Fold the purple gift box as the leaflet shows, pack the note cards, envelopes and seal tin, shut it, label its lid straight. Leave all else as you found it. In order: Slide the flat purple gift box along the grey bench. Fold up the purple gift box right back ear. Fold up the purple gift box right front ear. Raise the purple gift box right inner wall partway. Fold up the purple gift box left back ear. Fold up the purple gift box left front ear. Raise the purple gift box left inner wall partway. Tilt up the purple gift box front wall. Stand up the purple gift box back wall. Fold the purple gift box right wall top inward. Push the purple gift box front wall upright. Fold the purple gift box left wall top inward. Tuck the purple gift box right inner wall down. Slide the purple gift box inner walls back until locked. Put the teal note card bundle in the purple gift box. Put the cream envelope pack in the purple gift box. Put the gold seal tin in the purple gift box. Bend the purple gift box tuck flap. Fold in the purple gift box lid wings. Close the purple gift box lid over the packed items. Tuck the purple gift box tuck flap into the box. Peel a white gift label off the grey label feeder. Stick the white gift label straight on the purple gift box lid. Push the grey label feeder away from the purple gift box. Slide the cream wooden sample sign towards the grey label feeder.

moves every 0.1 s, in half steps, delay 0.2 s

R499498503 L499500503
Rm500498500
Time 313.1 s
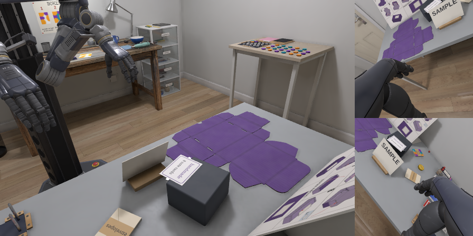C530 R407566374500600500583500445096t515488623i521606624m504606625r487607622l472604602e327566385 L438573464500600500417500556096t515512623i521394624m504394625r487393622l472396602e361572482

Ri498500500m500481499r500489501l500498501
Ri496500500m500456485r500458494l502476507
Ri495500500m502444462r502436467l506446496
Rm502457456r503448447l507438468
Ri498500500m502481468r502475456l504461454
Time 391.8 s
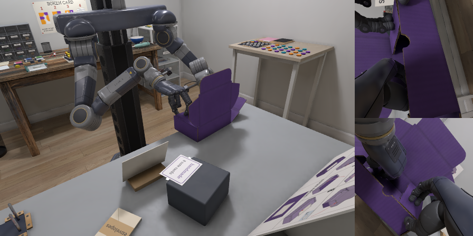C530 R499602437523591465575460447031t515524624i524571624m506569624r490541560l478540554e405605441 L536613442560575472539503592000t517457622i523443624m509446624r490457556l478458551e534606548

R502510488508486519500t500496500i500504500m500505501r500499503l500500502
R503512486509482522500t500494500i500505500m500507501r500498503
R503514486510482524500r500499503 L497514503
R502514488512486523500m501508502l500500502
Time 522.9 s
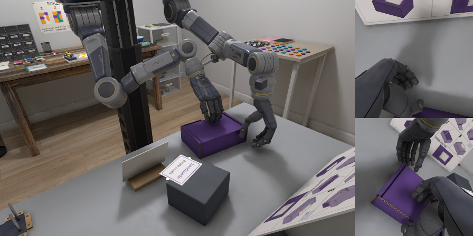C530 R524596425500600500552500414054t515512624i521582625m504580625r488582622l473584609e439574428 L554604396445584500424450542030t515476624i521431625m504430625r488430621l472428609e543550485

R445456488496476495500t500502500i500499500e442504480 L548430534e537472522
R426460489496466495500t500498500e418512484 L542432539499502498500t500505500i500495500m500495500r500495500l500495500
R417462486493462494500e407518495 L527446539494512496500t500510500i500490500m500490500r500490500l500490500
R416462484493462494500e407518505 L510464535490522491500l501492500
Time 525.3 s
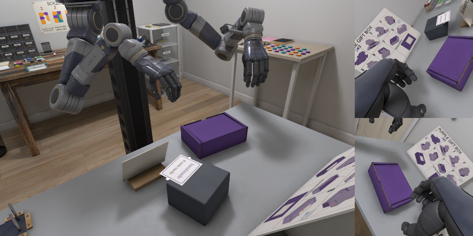C530 R487574417513599494590486460050t515514624i521579625m504579625r488580622l473582609e399579430 L558573442497599487512513598050t515486624i521421625m504421625r488420621l472418609e556568537

hold
L498500501
Ri500501500
Rt500497500i500504501m500502500r500499500
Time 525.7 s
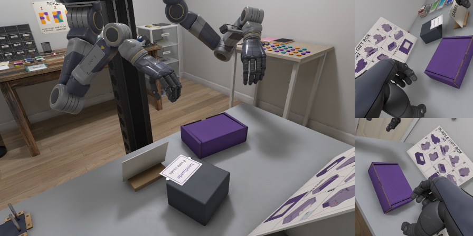C530 R487575417513599494590486460050t515514624i521579625m504579625r488580622l473582609e399579430 L558573443498599486516514598050t515486624i521421625m504421625r488420621l472418609e556569538

Rt500489501i501509501m500508501r500485494l500494500
Rt500481501i502520501m501518502r501466477l503474493
Rt500480499i502520499m502521501r502463458l506458472
Rm502519499r503478455l506465456
Rt500491498i501507498r502492470l504484462
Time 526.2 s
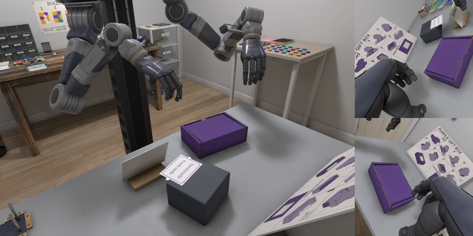C530 R487574417513599494590486460078t515500626i523595627m505592627r487555608l474564606e399579430 L558573443498599486516514598050t515486624i521421625m504421625r488420621l472418609e556569538

Rr500499488l500499479
Rl500501492
Rt500508501i500497500m500496500r500500496l500500496
Rt500516501i500488501m500488500
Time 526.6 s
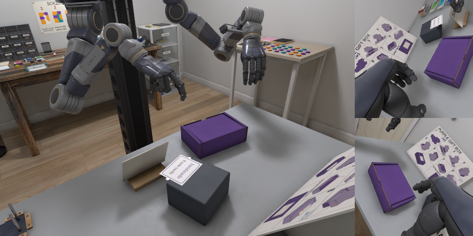C530 R487574417513599494590486460096t515488623i524605625m506606625r490540570l478539562e399579430 L558573443498599487516514598050t515486624i521421625m504421625r488420621l472418609e556569538

Ri500487501
Rt500512500i500488500m500488500
Rt500512500i500489500m500488500
Rt500515500i500489500m500488500
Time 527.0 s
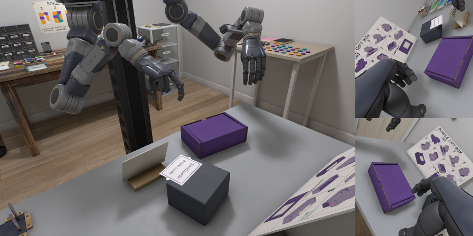C530 R487574417513599494590486460073t515504624i524591626m506594625r490540566l478539560e399579430 L558573443498599487516514598050t515486624i521421625m504421625r488420621l472418609e556569538

Rt500507500i500489500m500488500
Rt500504500i500490500m500489500
Rt500502500i500495500m500495500
Ri500497500m500495500
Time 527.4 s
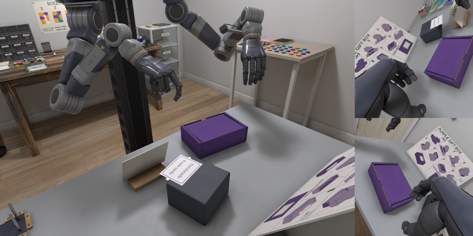C530 R487574417513599494590486460048t515516624i524578626m506579626r490540566l478539560e399579430 L558573443498599487516514598050t515486624i521421625m504421625r488420621l472418609e556569538

Rt500503500m500498500
Ri500497499m500497499r500500499l500501499
Ri500499500m500499500
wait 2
R495492457498502494500
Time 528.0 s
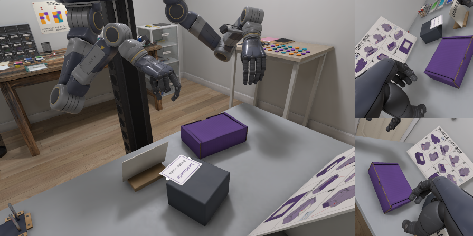C530 R487574417513599494590486460040t515519624i524574625m506574625r490540566l478539559e399579430 L558573443498599487516514598050t515486624i521421625m504421625r488420621l472418609e556569538

R492486412495504489500
R489482394494506485500
R490482396492506486500
R490482396492506486500
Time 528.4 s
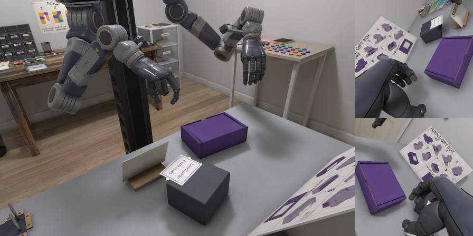C530 R487572401519598491588479458040t515519624i524574626m506574625r490540566l478540559e396578430 L558573443498599486516514598050t515486624i521421625m504421625r488420621l472418609e556569538

R492486400492506486500e490486487
R493490403492506486500e492486486
R493496408493506488500
R494506416494504491500
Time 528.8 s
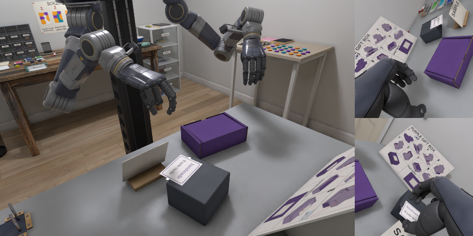C530 R486569381527595486584469456040t515519624i524574626m506574625r490540566l478540559e394576428 L558573443498599487516514598050t515486624i521421625m504421625r488420621l472418609e556569538

R495516424498502494500
R496520426498502496500
R495520435
R496512463
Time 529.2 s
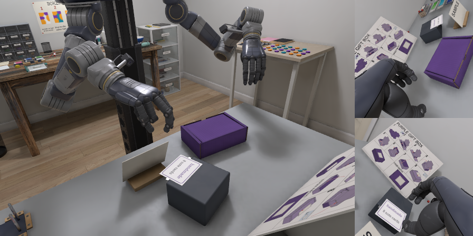C530 R485571362532593483581463455040t515519624i524574626m506574625r490540566l478540559e395573425 L558573443498599487516514598050t515486624i521421625m504421625r488420621l472418609e556569538

R498504490
hold
hold
hold
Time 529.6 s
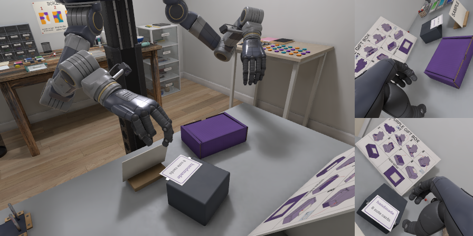C530 R484574355533593482581463455040t515519624i524574626m506574625r490540566l478540559e396572422 L558573443498599487516514598050t515486624i521421625m504421625r488420621l472418609e556569538

hold
R502498504
hold
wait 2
R499530492495500493500
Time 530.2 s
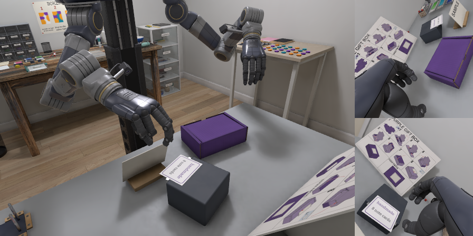C530 R485574356533593482581463454040t515519624i524574626m506574625r490540566l478540559e396572422 L558573443498599487516514598050t515486624i521421625m504421625r488420621l472418609e556569538

R496560480492500486500
R495570478491500484500e502534538
R496566480492500486500
R497558486494500490500
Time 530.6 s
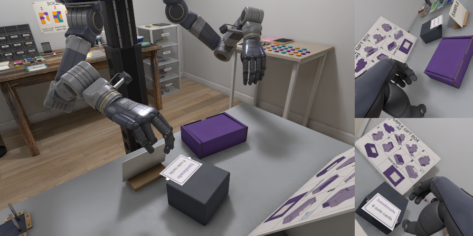C530 R485580353537591480579458456040t515519624i524574626m506574625r490540566l478540559e397576426 L558573443498599487516514598050t515486624i521421625m504421625r488420621l472418609e556569538

R500548494494500491500t500501500i500499500m500499500
R504536498
R506530504498500496500t500503500i500497500m500497500
R513518510t500506499i500496499m500497499
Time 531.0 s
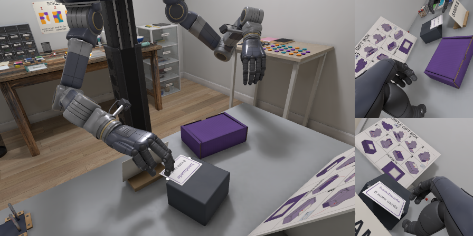C530 R485593350545586475575449458040t515519624i524574626m506574625r490540566l478540559e398581433 L558573443498599487516514598050t515486624i521421625m504421625r488420621l472418609e556569538

R519506516497500499500t500503500i500496500m500497500
R522500521t500504500i500495500m500495500
R517498521t500503500i500496500
R508496514t500504500i500495500m500495500
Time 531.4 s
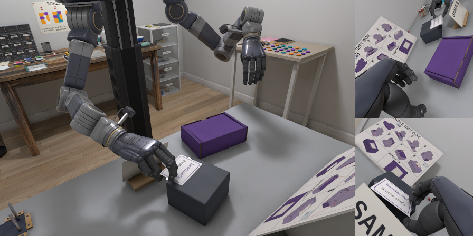C530 R488598352546585474574447459032t515524624i524570625m506570625r490540566l478540559e400583436 L558573443498599487516514598050t515486624i521421625m504421625r488420621l472418609e556569538

R499496507t500504500m500496500
R495494504t500504500
R493492503t500505499i500497499m500497499
R493494503t500502500i500496500m500497500
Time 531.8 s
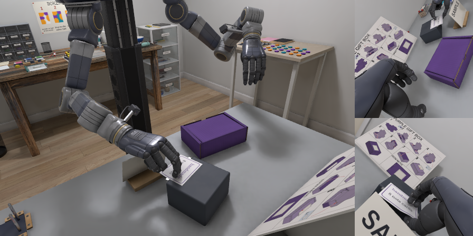C530 R490597354546585474574447459023t515527624i524565625m506565625r490540566l478540559e400584436 L558573443498599487516514598050t515486624i521421625m504421625r488420621l472418609e556569538

R495494504t500503500i500495500m500495500
R495496504
Rt500503500i500495500m500495500
R497496503t500504500i500495500m500495500
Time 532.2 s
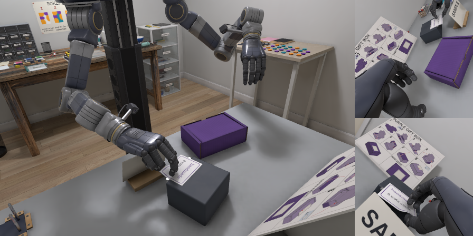C530 R489596355546585474574447459014t515531624i524560625m506560625r490540566l478540559e400584437 L558573443498599487516514598050t515486624i521421625m504421625r488420621l472418609e556569538

R497496503i500495500m500495500
R496496502t500504500i500494500m500495500
R496496502t499504500i500495500m500495500
Rt499504500
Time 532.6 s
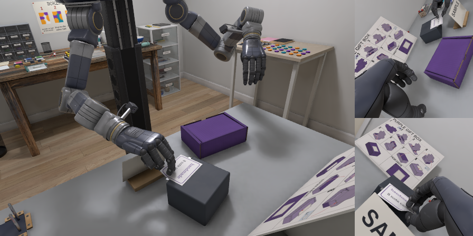C530 R488596355546585474574447459005t516535624i524555626m506555625r490540566l478540559e400584437 L558573443498599487516514598050t515486624i521421625m504421625r488420621l472418609e556569538

Rt500501500i499497499m500499500
Rt501509496i498493497m500496497r500501499l501500499
Rt502517493i497490495m499493495r500500497l501500497
Rt502520492i497488495m499491495
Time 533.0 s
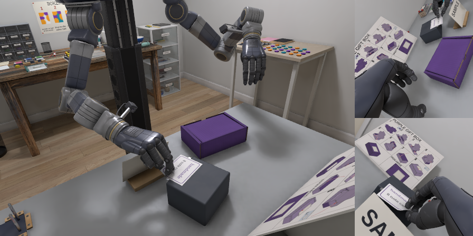C530 R488595355546585474574447459000t515537625i524553626m506552626r490540566l478540559e400584437 L558573443498599487516514598050t515486624i521421625m504421625r488420621l472418609e556569538

Rr500500497
Ri497487495r500500497l500500498 Lt500495500i500504500m500504500r500504500l500504500
R500494504499500498500m499491495l501500498 Lt500494500i500510500m500510500r500510500l500510500
R500490506498500496500r500500497l500501498 Li500505500m500505500r500505500l500505500
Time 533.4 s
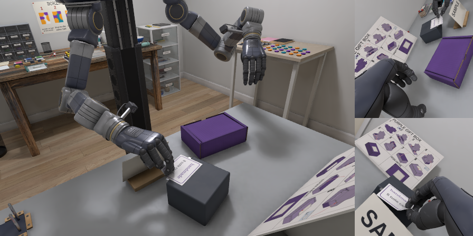C530 R488595355547585474574447459000t516540623i524552626m506551625r490540562l479540556e400584437 L558573443498599487516514598050t515486624i521421625m504421625r488420621l472418609e556569538

R500486506498500496500r500501497l500501498 Lt500496500i500505500m500505500r500505500l500505500
R500482506498500494500l500500498e495498498 Lt500497500i500503500m500503500r500503500l500503500
R501474508497500493500r500501498l500501498 Lt500497500
R499468509494500491500 Lt500496500
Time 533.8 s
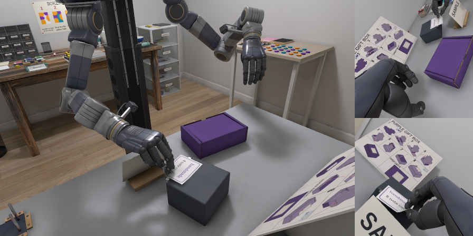C530 R489594355548584473573445459000t515540623i525550625m506550624r490540559l479540554e400585438 L558573443498599487516514598038t515480624i521428625m504427625r488427621l472425609e556569538

R497454508493500488500t503519492i496492497m500492496r500501498 Li500502500
R492436507493500488500t503522491i497493497m500492496l500501499 Li501500500
R490416513494502490500 Lt500497500i500502500m500501500
R490400519495502493500t503524490m499490495r499501499 Lt500500501i500499500m499500500
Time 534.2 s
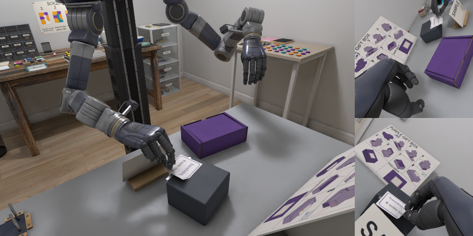C530 R490591356552580471570440461000t515537624i524547624m506550624r490541557l478541552e399585439 L558573442498599487516513598031t515476624i521431625m504431625r488430621l472428609e556569538

R495388524 Lt500501500
R495380526 Lt500501500
R496408521t503525490i497492497m497490495r500501500e491480473
Rt503520492i497492496m497489494e493490488
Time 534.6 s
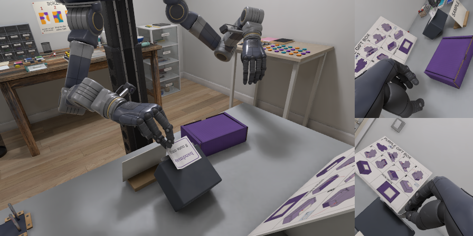C530 R490573359555578469568437462000t513537625i523545624m508549625r490542556l478542551e398583435 L558573442498599487516514598030t515476625i521431625m504431625r488430621l472428609e556569538

R503506501 Lm501500500
Rt502512496i499495498m498493496
Rt503513496m502493496
R499496503499500498500
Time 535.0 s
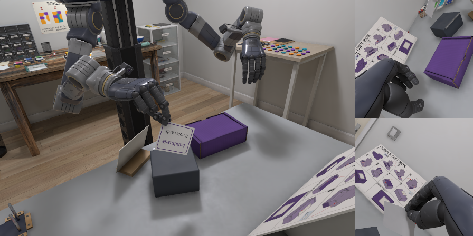C530 R490565361556577468567436462000t513540624i522546624m503548624r490543556l478542551e398582434 L558573443498599486516514598030t515476624i521431625m504431625r488430621l472428609e556569538

Rt501506498i499497499m501496498
Rm500497498 L500498504
L500498504
Rt500508497m499496498
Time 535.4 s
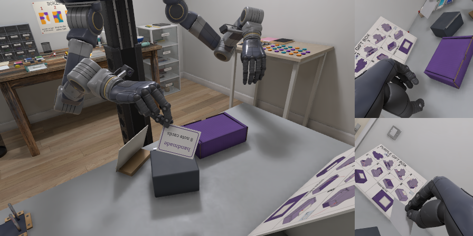C530 R490565361556577469567436463000t514541624i523546624m506548624r490543556l478542551e398582434 L558573443498599487516514598030t515476624i521431625m504431625r488430621l472428609e556569538

Ri499496498m499496498 L499498503
Rt499509497
Rm500495497
R505498513496494502500t500510497 L484502483504506498500
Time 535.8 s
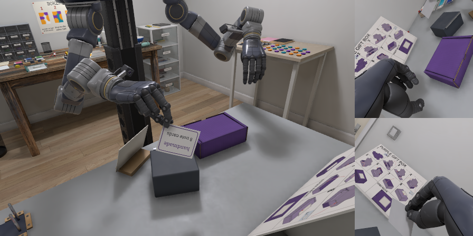C530 R490565361556577469567436463000t514540624i523547624m506548624r490543556l478542551e398582434 L558573443498599487516514598030t515476624i521431625m504431625r488430621l472428609e556569538

R516500534488482503500 L457512446514518497500
R524502549483474505500t499510496i499495498 L441518425517522495500e523458419
R526502552483470505500m499494497 L441520425512516497500e512466424
R526500554483470505500t499510496i498495498 L447520433506508498500
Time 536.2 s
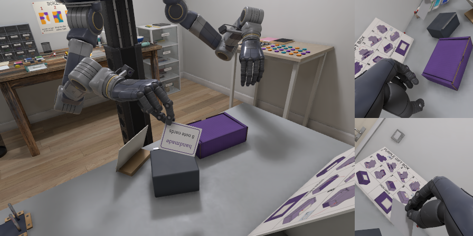C530 R492565364557576469569435469000t514541624i523547624m506548625r490543556l478542551e398582435 L554574438498600491522509597030t515476624i521431625m504431625r488430621l472428609e558566532

R527498556483470505500t498511496 L448520437502504499500
R527500556483470505500i498495498m499493496 L459516452502504499500
R528502553483472505500 L477508475
R528504553483472505500t499512496i498494498e502492488 L493502492
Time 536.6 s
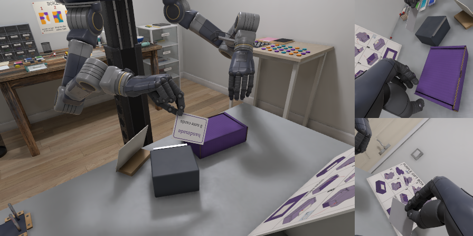C530 R499566377561574472577436498000t514541624i523546624m506548625r490543556l478542551e398582434 L541580421499600499531501595030t515476624i521431625m504431625r488430621l472428609e558560515

R528504553483470505500m500492496
R528506553483470505500t499513495
R528510553483472505500i498495497m500491495
R526510552483472505500t499514494
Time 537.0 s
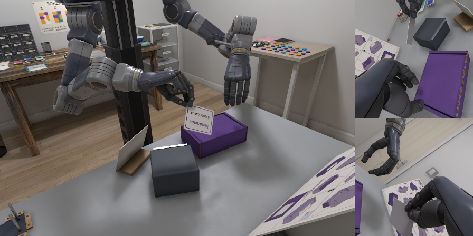C530 R505567389564573476577440523000t513541624i523545624m505548624r490543556l478542551e399581432 L539581419499600499531501595030t515476624i521431625m504431625r488430621l472428609e557560514

R526510554483470505500t499515494i498494498
R528512553483470505500m501491495
R528512553483472505500t499516494m501490494
R528512553483472505500m501489494e517486478
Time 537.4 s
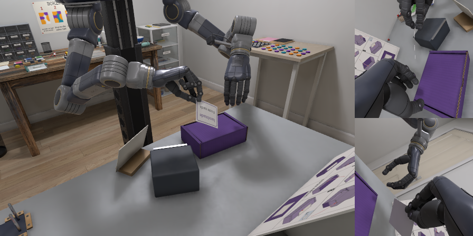C530 R512569400566573481571448547000t513541624i523544624m504547624r490543556l478542551e402580430 L539580419499600499531501595030t515476624i521431625m504431625r488430621l472428609e557560514

R528512553483472505500t505518493i498497498m503495497e518482475
R521508541486478503500i497494497m501492495
R508502520492488501500
Ri497491496m498490494
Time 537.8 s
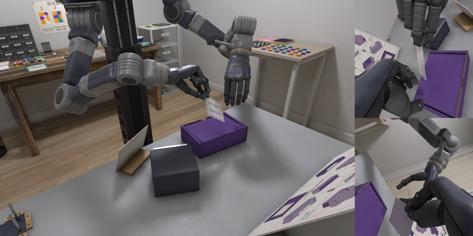C530 R517572410567573485562457566000t514542624i523545624m506547625r490543556l478542551e405577426 L539581419499600499531501595030t515476624i521431625m504431625r488430621l472428609e558560514

hold
hold
Rt502519492i497490496m497489494
hold
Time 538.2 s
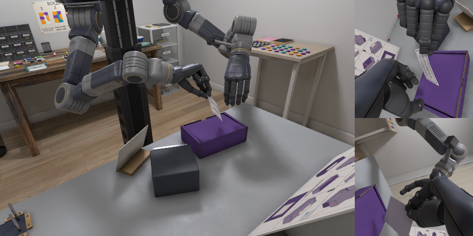C530 R519572413567573485559460570000t515542624i523547625m508548625r490543556l478542551e406577425 L539580419499600499531501595030t515476624i521431625m504431625r488430621l472428609e557560514

R499500503 L500500500
hold
hold
L498498501
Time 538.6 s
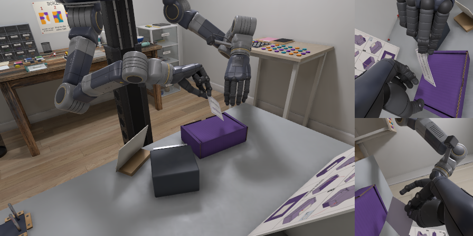C530 R519573413567573486559460570000t515542624i524546624m506548625r490543556l478542551e406577425 L539581419499600499531501595030t515476624i521431625m504431625r488430621l472428609e557560514

hold
L499502503
L504524505
L507548506
L509560507
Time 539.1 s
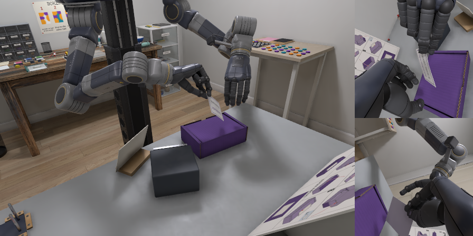C530 R519573413567573486559460570000t515542624i524546624m506548625r490543556l478542551e406577425 L540581419500600499531501595030t515476624i521431625m504431625r488430621l472428609e557561514

L509560507e489524520
L507550506
L504536505
L502526504
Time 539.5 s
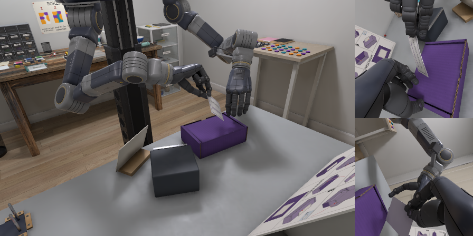C530 R519573413567573486559460570000t515542624i524546624m506548625r490543556l478542551e406577425 L541593420499600499531501595030t515476624i521431625m504431625r488430621l472428609e555566518

L499522503
L498516501
L498518501
L498518501500500500500
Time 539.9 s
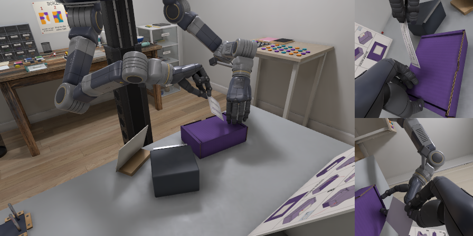C530 R519572413567573485559460570000t515542624i524546624m506548625r490543556l478542551e406577425 L542599420499600499531502595030t515476624i521431625m504431625r488430621l472428609e553569519

hold
hold
hold
R505514496499498498500 L499518503
